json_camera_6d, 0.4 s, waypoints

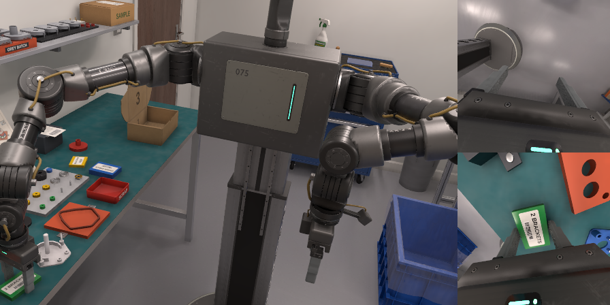R -511 315 1011, -10 89 44, -89 -28 36, 58. L 192 247 943, -11 89 44, -26 40 -88, 99. Base. Camera 791, 11 -89 -44
{"right": {"position": [-0.511, 0.315, 1.011], "rotation": [-0.441, 0.353, -0.825, -0.892, -0.278, 0.357], "gripper": 0.058}, "left": {"position": [0.192, 0.247, 0.943], "rotation": [0.960, 0.209, -0.187, -0.258, 0.404, -0.878], "gripper": 0.099}, "base": [0.000, 0.000, 0.000]}

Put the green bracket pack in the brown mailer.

{"right": {"position": [-0.511, 0.311, 1.010], "rotation": [-0.441, 0.353, -0.825, -0.892, -0.278, 0.357], "gripper": 0.052}, "left": {"position": [0.192, 0.247, 0.944], "rotation": [0.960, 0.209, -0.187, -0.258, 0.404, -0.878], "gripper": 0.099}, "base": [0.000, 0.000, 0.000]}
